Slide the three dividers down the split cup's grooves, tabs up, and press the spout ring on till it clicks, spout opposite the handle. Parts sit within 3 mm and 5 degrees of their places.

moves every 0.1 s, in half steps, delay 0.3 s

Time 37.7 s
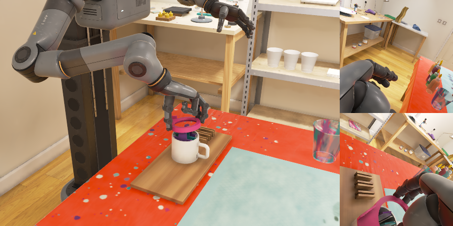C526 R512614475512599493591492540076t517502625i528593625m506595625r486543557e405582499 L559574575512556418401496483096t517513622i529394623m506393625r482393621e520563698

R499520499501496501500
R499524499t500521500
R500522500
R500516500
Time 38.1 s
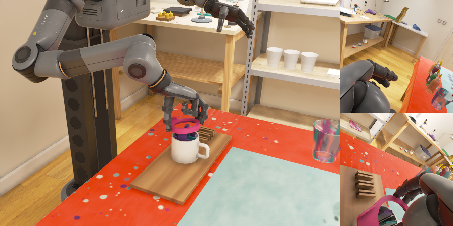C526 R512616475512599493591492541076t518502625i528593625m506594625r486543557e405582500 L559574575512556418401496483096t517513622i529394623m506393625r482393621e520563698

R500510500
R503506497
R506506494501500501500
R506504494506500509500
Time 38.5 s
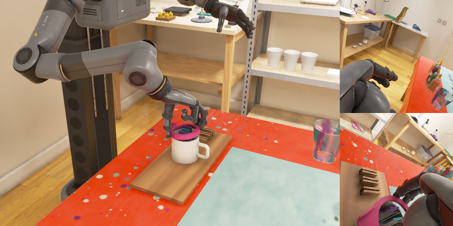C526 R512620474512599494591492541076t517502625i528593625m506594625r486543557e405582500 L559574575512556418401496483096t517513622i529394623m506393625r482393621e520563698

R506506494511500514500
R504510496511500514500
R503512497508500509500
R500514500
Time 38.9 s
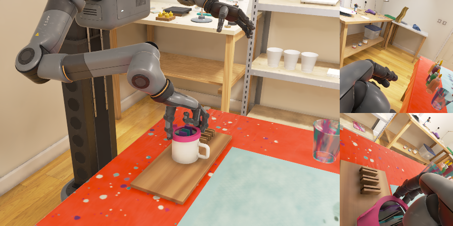C526 R513621474507600497591494541076t517502625i528593625m506594625r486543557e407582499 L559574575512556418401496483096t517513622i529394623m506393625r482393621e520563698

R499516501
hold
hold
R500506500
